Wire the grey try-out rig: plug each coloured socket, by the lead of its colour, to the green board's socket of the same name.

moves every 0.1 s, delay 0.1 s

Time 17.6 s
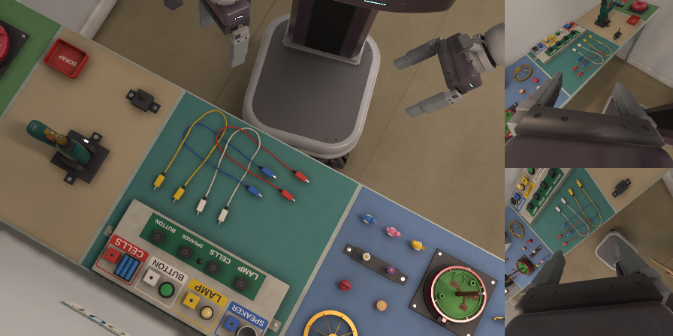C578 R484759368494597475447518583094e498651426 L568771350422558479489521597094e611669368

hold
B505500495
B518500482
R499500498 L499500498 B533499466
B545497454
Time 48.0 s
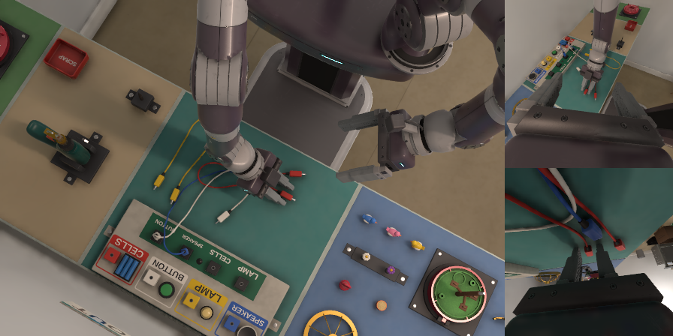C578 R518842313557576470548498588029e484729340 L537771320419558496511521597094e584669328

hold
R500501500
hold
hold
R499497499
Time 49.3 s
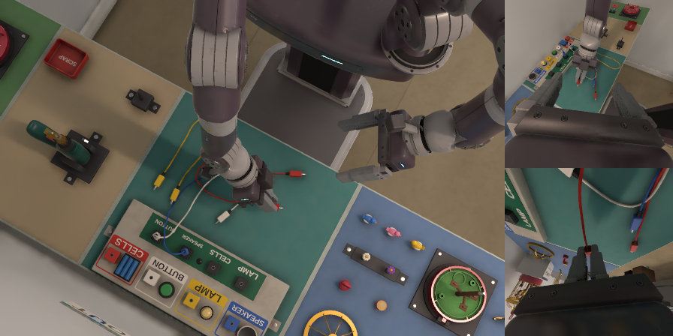C578 R509827303543584467503535593012e484714342 L537771320419558496511521597094e584669328

R478486480479469525500
R478488480479470525500
R477490479478470525500
R477492479478470525500
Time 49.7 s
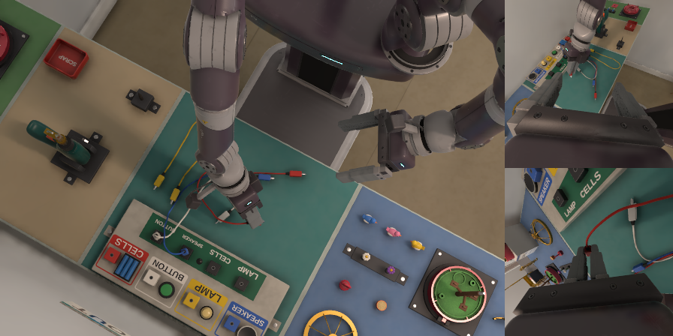C578 R499822294530585456446553566012e483710348 L537771320419558496511521597094e584669328

R477493478477470525500
R477495478478470525500
R477496479478470524500
R478499480479471523500
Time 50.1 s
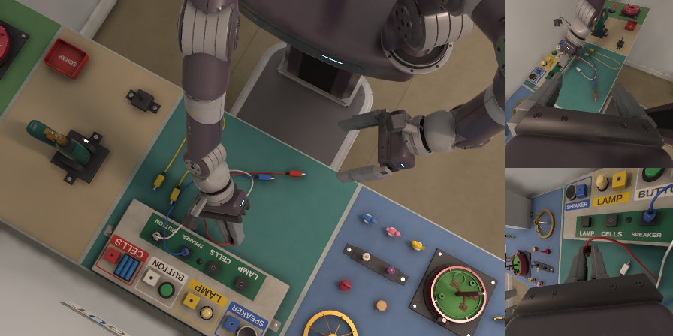C578 R489820283524577441409539513012e480716355 L537771320419558496511521597094e584669328

R479501480480474522500
R482505482484479518500
R485507485487483514500
R490508489492489508500
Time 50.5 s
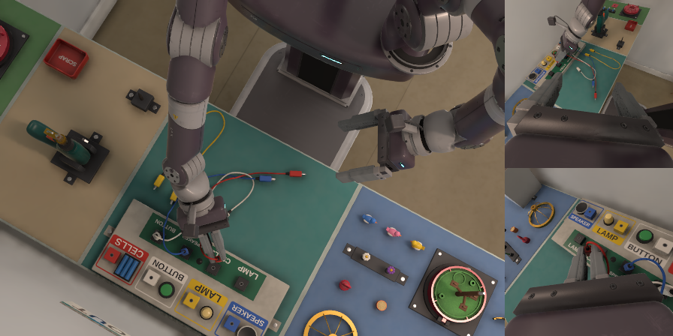C578 R481822274527567431405509471012e475728357 L537771320419558496510521597094e584669328

R494509493496495504500
R497507496498498502500
R498503499
R499501500
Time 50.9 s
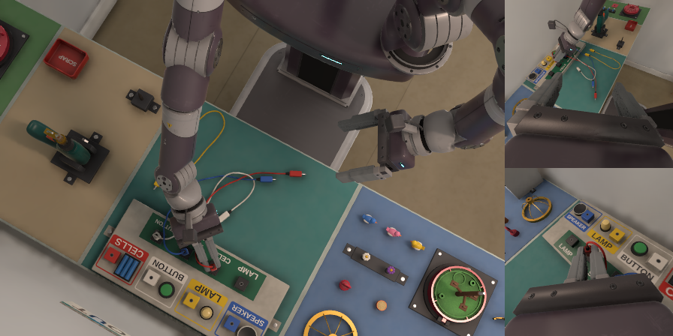C578 R479825271529564429407501463012e473735356 L537771320419558496510521597094e584669328

hold
hold
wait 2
R500501502
R500502503
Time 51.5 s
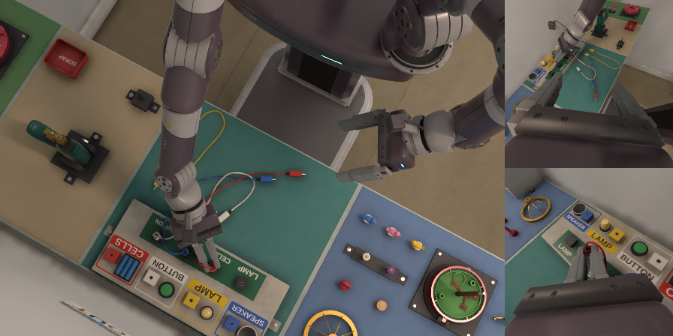C578 R479826271529564429407501463012e472736356 L537771320419558496511521597094e584669328

R499503502501500500500
R499504502
R500504502
R500503501
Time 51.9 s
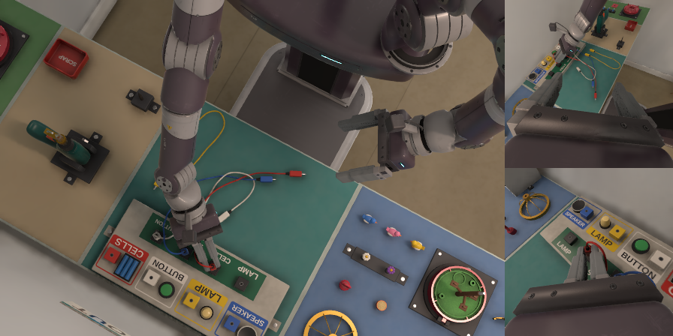C578 R478828272529565430407502463012e472737355 L537771320419558496510521597094e584669328

R500504501
R500506502
R501508502
R501511503
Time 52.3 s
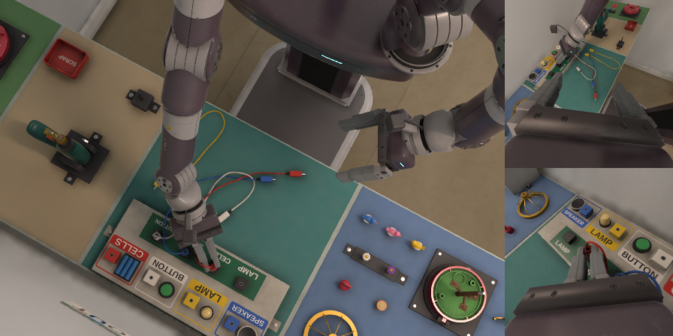C578 R478829271529565429407501463012e472739355 L537771320419558496511521597094e584669328

R501513503
R501515504
R501514504
R501515504
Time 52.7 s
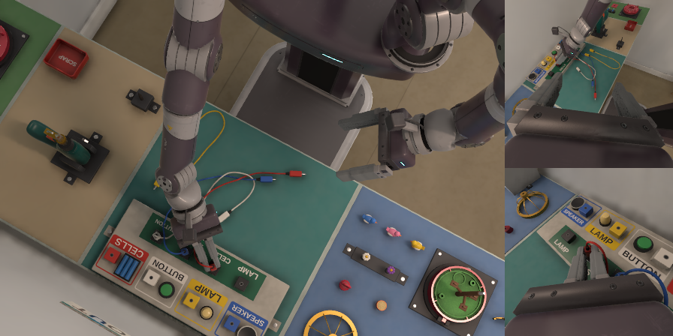C578 R478831271529563428407501463012e472742356 L538771320419558496511521597094e584669328

hold
hold
R501510504
R501505503
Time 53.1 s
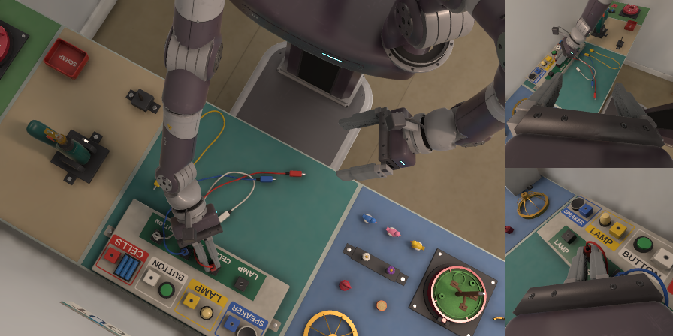C578 R478831271529562428407501463012e472742356 L538771320419558496510521597094e584669328

R501501502
R500498502
hold
R500498502
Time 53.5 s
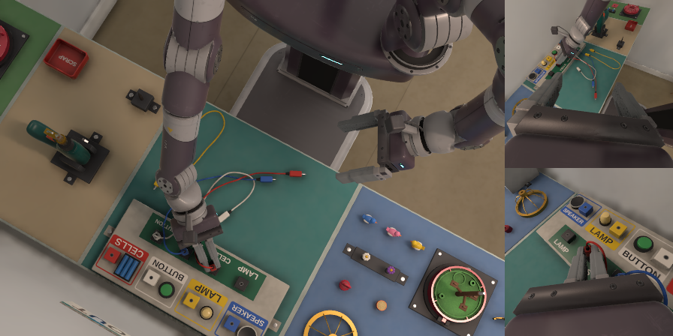C578 R478831271529565430407501463012e472740355 L537771320419558497510520597094e584669328

hold
hold
R500498502500500500514
hold
hold
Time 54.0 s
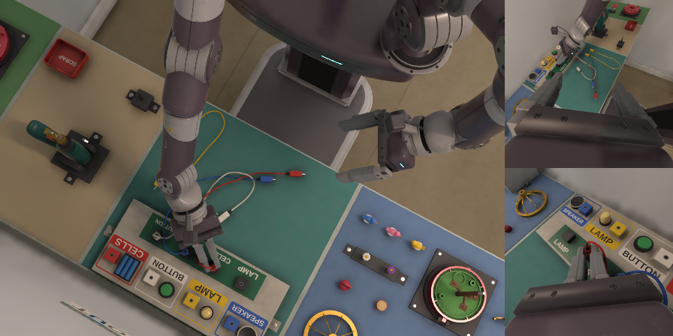C578 R478831271529565430407501463023e472740355 L537771320419558496510521597094e584668328

hold
R499499501
R499497503 L501500500503496500500
R499495507500501499500 L502500499507492500500
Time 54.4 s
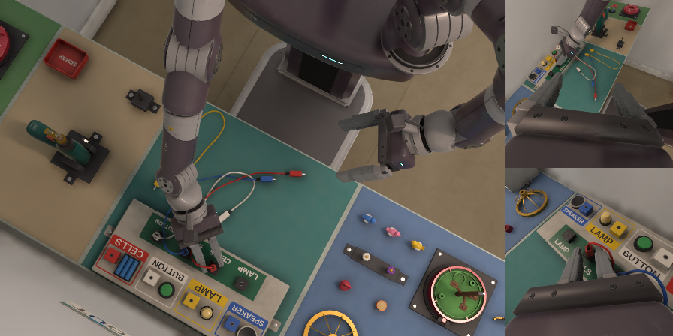C578 R478830272529565430407501463026e472740355 L537771320419558496511521597094e584669328

R498492514500504496500e498488505 L506501496513486501500e501500500
R498489519501507492500 L509503492518479501500
R500488521503513485500 L513504488523473502500
R502489522504519479500 L517505485526470502500
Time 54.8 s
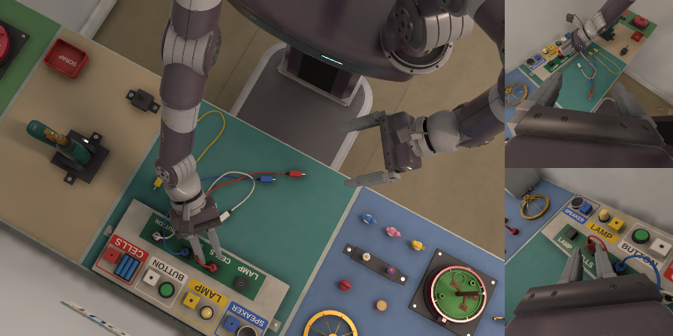C578 R478827277529564429405507469026e472735358 L540772317420559490489502599094e586669328

R503492519505523474500 L519506482527469501500
R504495516505527469500 L520506480527469501500
R505497514505529468500e504493501 L521506479527469501500e503498499
R505498513506529468500 L522506479527468502500
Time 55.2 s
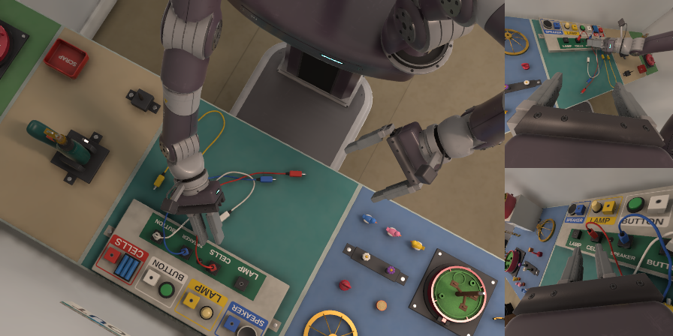C578 R479824285526559424411545504026e472729362 L548775309426564479447463576094e590669326

R504498512505529469500 L522506479526469502500
R505500512505530469503 L522507478527469501500
R505500510505530469500e510493491 L521506478527470501500e499497498
R505500510504530470500 L520505480525471501500
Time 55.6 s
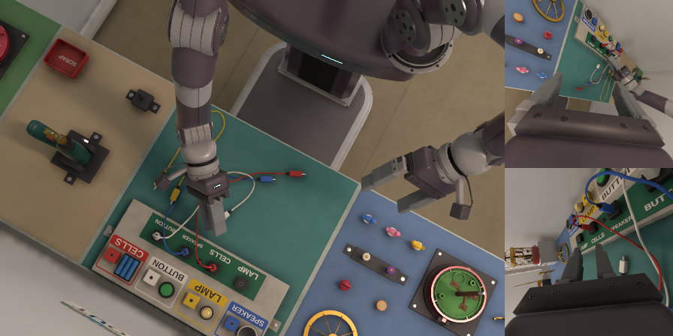C578 R481823290517556419453577543029e476727362 L558778299436572475423440522094e591668324

R505500510503531470500 L518505482522474501500
R505501510503531470500 L516504484519478501500
R505501509502532471500 L513503488514483500500
R504502509501533472500 L510502491510488500500
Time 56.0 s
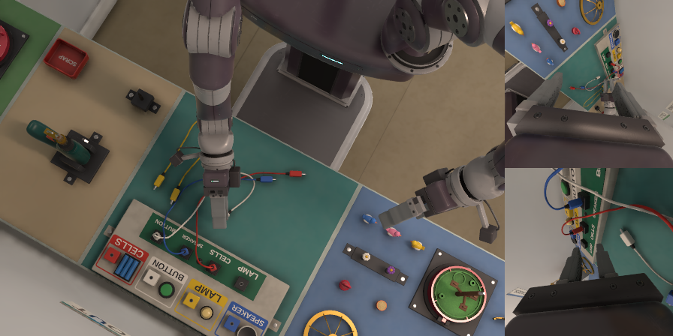C578 R483824294504557418516581556029e482724360 L566781290444580478426440470094e592668321

R504502509500533473500 L506501495506493500500
R504503509500534473500 L503500497502497500500
R504503509499535474500
R504504508498535475500 L500499501500499500500
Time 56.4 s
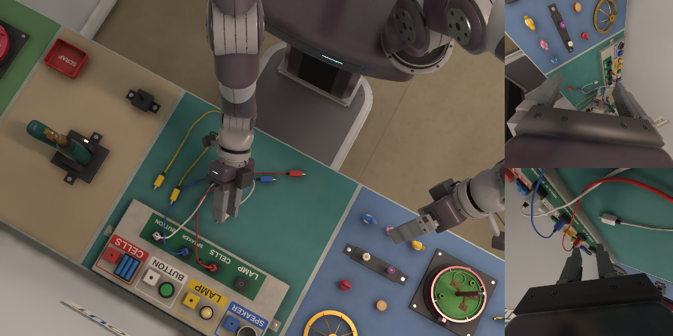C578 R485825297486560421572561533029e491723360 L569782287446582479431443455094e592669319

R504504508497537476500
R504505508497537478500
R504506508496538480500
R503508508495538482500
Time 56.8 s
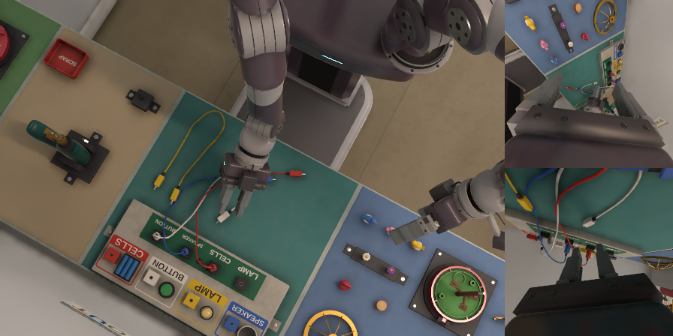C578 R486827300467566433594530483029e501723359 L570782286447582479431444454094e592669319

R502510507494535485500
R501511506494531487500
R500511505496524491500
R499510503497516495500
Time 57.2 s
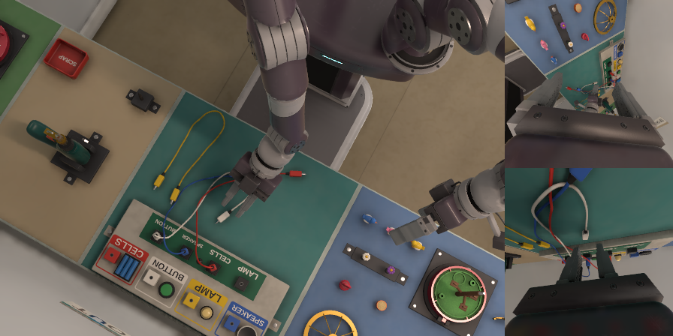C578 R487832303451571449575505434029e507726356 L570782286447582479431444455094e592669319

R499507502499508497500
R499504501
hold
R499500502499500500500
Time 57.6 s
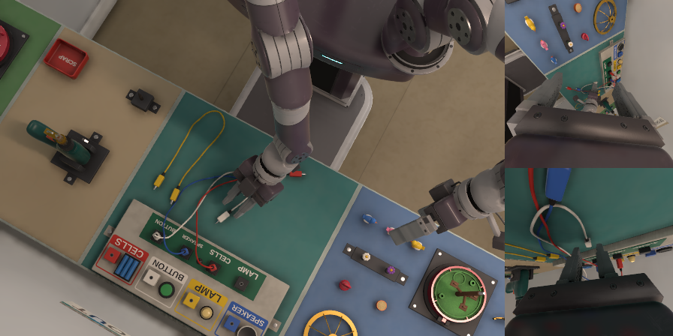C578 R487835303447572456564499423029e509729354 L570782286447582479431444455094e592669319

hold
R500499501500500500500
hold
hold
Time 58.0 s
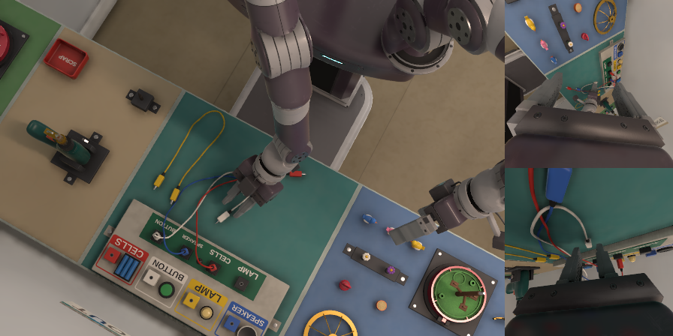C578 R487835303447572455564499423029e509730354 L570782286447582479431444455094e592669319

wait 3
L499498502
L499498503
hold
hold
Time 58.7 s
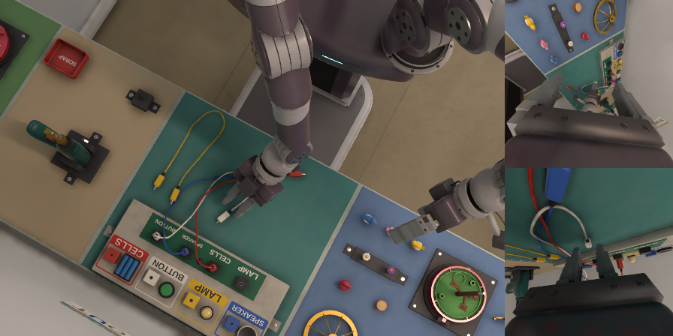C578 R487835303447572455564499423029e509730354 L569782287447582479431444455094e592668320

hold
R497501499
R494504497
R491507495
R490508494500501501500
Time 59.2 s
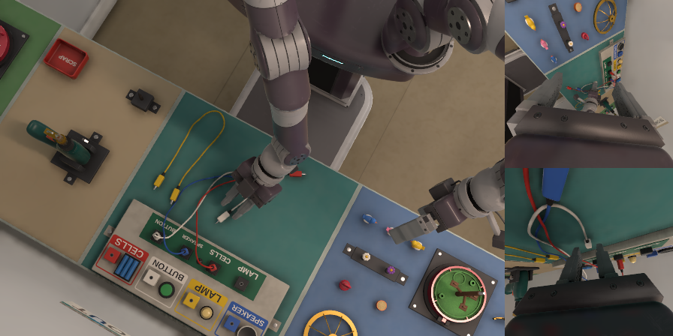C578 R486837302447572455564499423029e508731353 L569782287447582479431444455094e592668320

R493508495
R495508498
R497506499
R498504500
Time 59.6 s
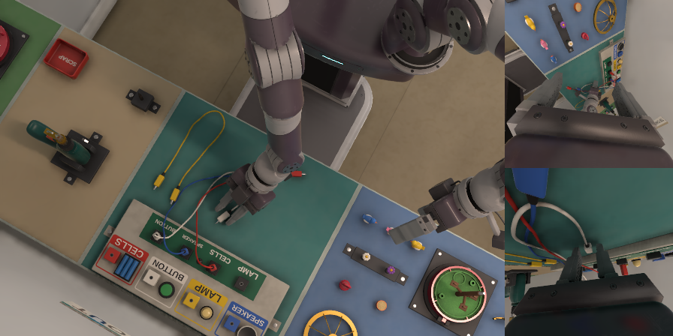C578 R483841300446572456563500422029e506735351 L569782287447582479431444455094e592668320

hold
hold
L499499500
R500501501500500500471
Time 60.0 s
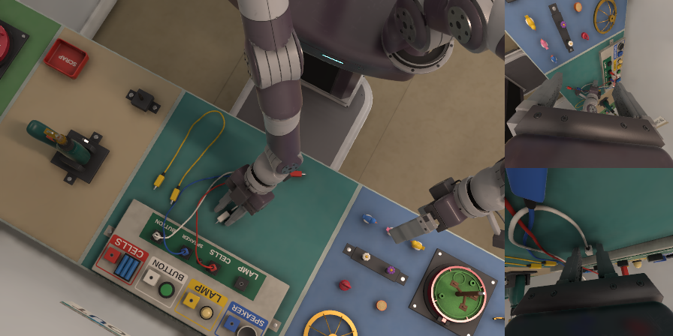C578 R482841300446572456563500423029e506737351 L570782287447582479431443455094e592668320

hold
R499501501
hold
hold
hold
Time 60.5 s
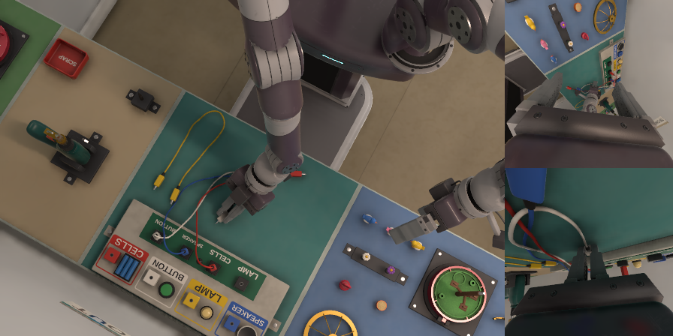C578 R483841300446572456563500423012e506737351 L569782287447582479431443455094e592668320

R499496501
R498490500500500499500
R496479498498502498500
R494470498496506496500
R491461494492512491500
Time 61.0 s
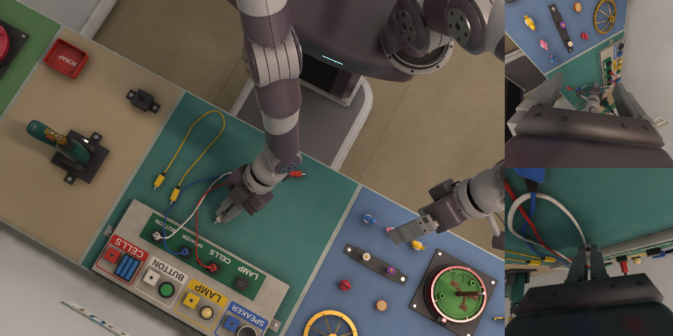C578 R482837299447572456563498422012e505732352 L569782287447582479431444455094e592668320

R487458491489519486500
R484460488485525481500
R481464486481529478500
R480470485480531476500
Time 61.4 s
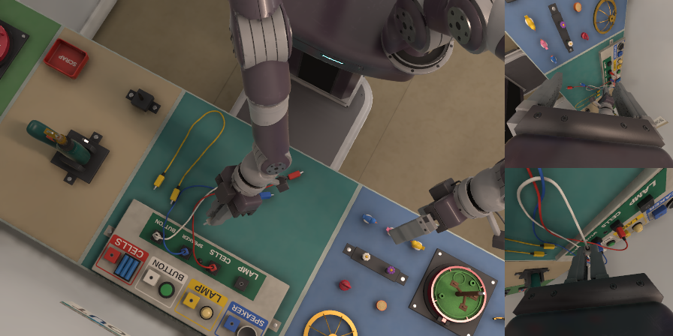C578 R477820295451576457537473411012e499716353 L569782287447582479431443455094e592668320

R481476485479532475500
R481481485479532476500e482496510 Le500500499
R480485485479531476500
R481489484479531476500
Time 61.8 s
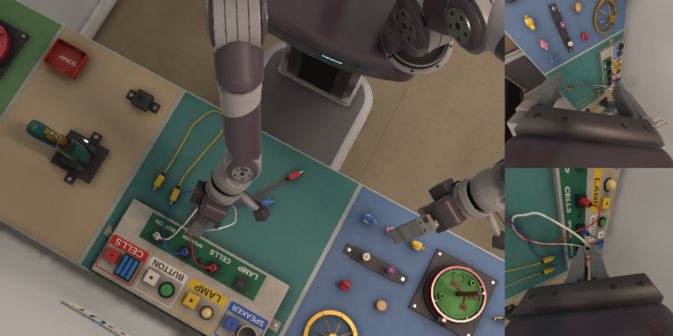C578 R468810288459579455476443421012e490710357 L569782287447582479431444455094e592668320

R481492484479531476500
R480495484479531475500
R480498484479531475500
R481502484479531476500
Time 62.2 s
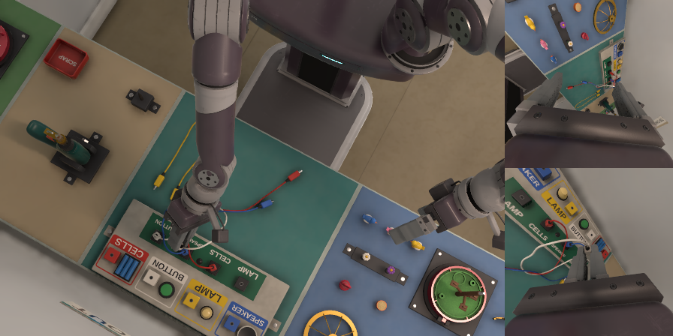C578 R460806280466578448425444465012e483713359 L569782287447582479431444455094e592668320

R481505484479531476500
R481511484480530477500e491529498 Le500500499
R482516485482527479500e492530494 Le500500498
R485521487485522483500e493533494 Le500500498
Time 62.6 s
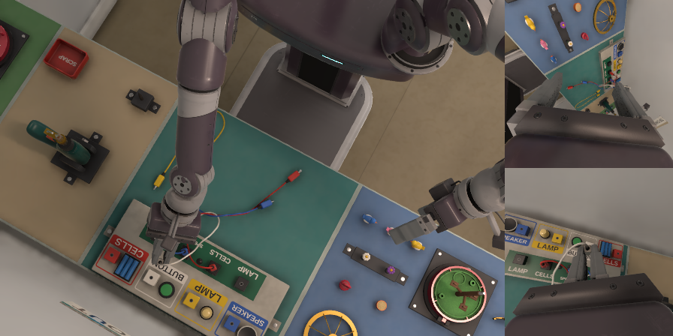C578 R452809272467574441405475521012e479723359 L569782287447582479431444455094e592668319

R488523490489515488500e495532495 Le500500498
R492522493493509494500e496528495 Le500500498
R495519496497504498500
R497516499499501499500
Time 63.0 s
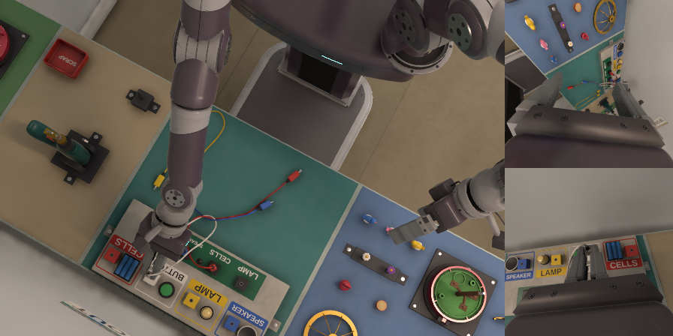C578 R446819266466570437412499547012e476736357 L569782287447582479431444455094e592668319

R498512500
R499508500
R500504501
R500501501
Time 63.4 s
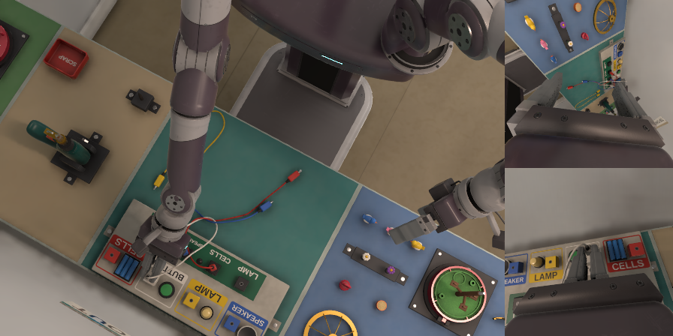C578 R445825265466570437412500548012e476742355 L569782287447582479431444455094e592668319

hold
hold
hold
hold
R500501502e499499497
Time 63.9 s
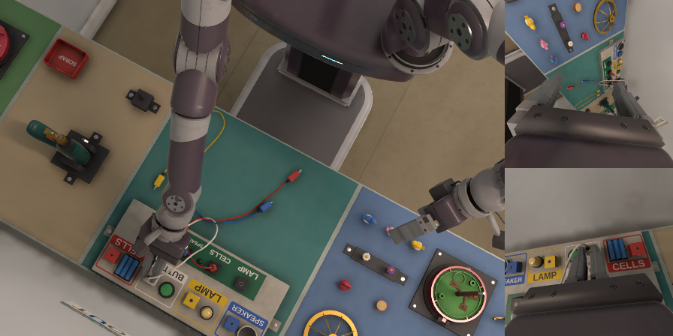C578 R445826265466570437412500548012e476743355 L569782287447582479431444455094e592668319

R500503502e499498496 Le499501502
R499503502e499500497
R499503502
R500503501
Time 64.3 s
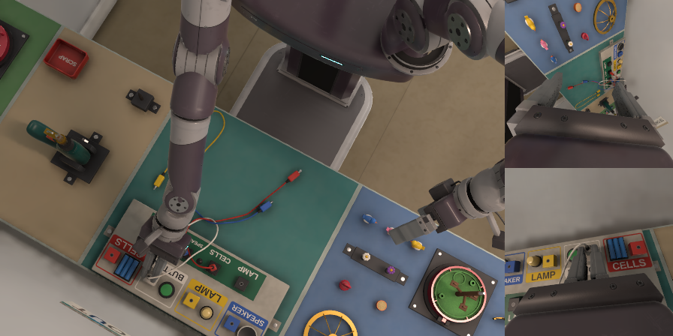C578 R445827266466570437412500548012e475743354 L569782287447582479431444455094e592668320

R500504501
R500505501
R500506502
R500509502
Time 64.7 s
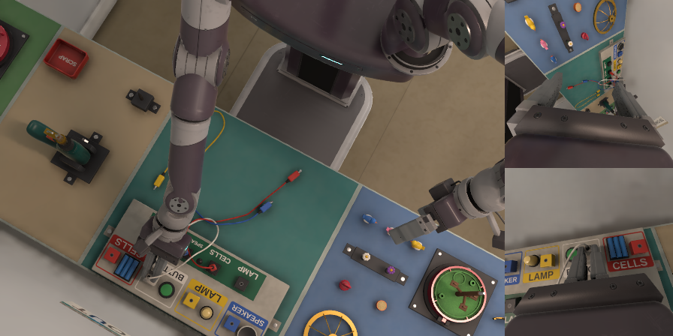C578 R445829266466570437412500548012e475745355 L569782287447582479431443455094e592668319

R500512503e499507497
R500514503
R500516503
R501516504
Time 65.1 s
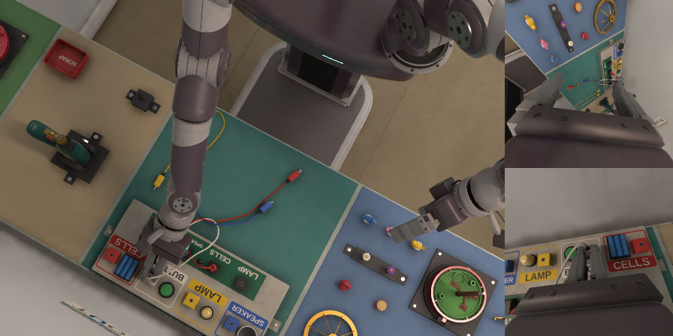C578 R445831266465568436412500548012e475747354 L570782287447582479431443455094e592669319

R501517504
hold
hold
R500512504e498495493
